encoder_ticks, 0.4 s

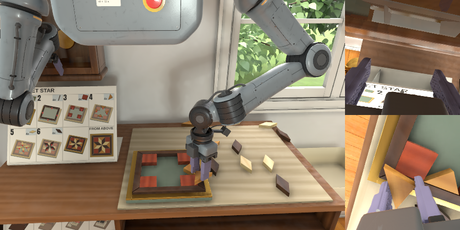R joints 6 53 -114 125 39 -68 -56, -13 -187 77, 0 0 -100, 84 55 0, 37. L joints -18 14 8 144 83 -105 -76, 336 381 323, 56 0 -83, 0 -100 0, 94. Torso joints 566. Base. Camera -678 -65 595, 90 -5 -42, -5 -100 0
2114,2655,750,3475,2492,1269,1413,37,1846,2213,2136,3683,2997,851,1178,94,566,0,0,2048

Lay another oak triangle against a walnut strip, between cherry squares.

2112,2453,716,3402,2749,1155,1525,29,1845,2211,2135,3684,2998,852,1178,94,566,0,0,2048
